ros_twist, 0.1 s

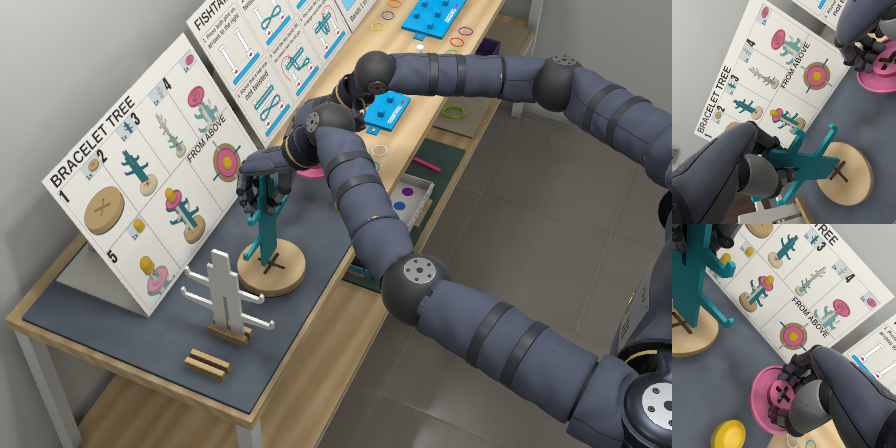R 721 -251 111, 0 -1 -100, 97 25 0, 34, tips 15 23 124, 21 72 126, 3 72 125, -12 66 122, -28 67 109. L 716 -49 177, 4 30 -95, -98 22 3, 0, tips 16 -41 124, 21 -56 125, 3 -53 125, -13 -50 122, -28 -52 109. Camera 190 892 1311, 26 -62 -74, -92 -40 0

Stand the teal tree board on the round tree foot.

right_twist: {linear: {x: 0.000, y: 0.000, z: 0.000}, angular: {x: 0.00, y: 0.00, z: 0.00}}
right_gripper: {position: 0.019}
right_thumb: {thumb_x: 0.000, thumb_y: 0.000, thumb_z: 0.000}
right_index: {index_x: 0.000, index_y: 0.000, index_z: 0.000}
right_middle: {middle_x: 0.000, middle_y: 0.000, middle_z: 0.000}
right_ring: {ring_x: 0.000, ring_y: 0.000, ring_z: 0.000}
right_little: {little_x: 0.000, little_y: 0.000, little_z: 0.000}
left_twist: {linear: {x: -0.004, y: 0.006, z: -0.017}, angular: {x: -0.03, y: 0.04, z: -0.10}}
left_gripper: {position: 0.000}
left_thumb: {thumb_x: 0.000, thumb_y: 0.000, thumb_z: 0.000}
left_index: {index_x: 0.000, index_y: 0.000, index_z: 0.000}
left_middle: {middle_x: 0.000, middle_y: 0.000, middle_z: 0.000}
left_ring: {ring_x: 0.000, ring_y: 0.000, ring_z: 0.000}
left_little: {little_x: 0.000, little_y: 0.000, little_z: 0.000}
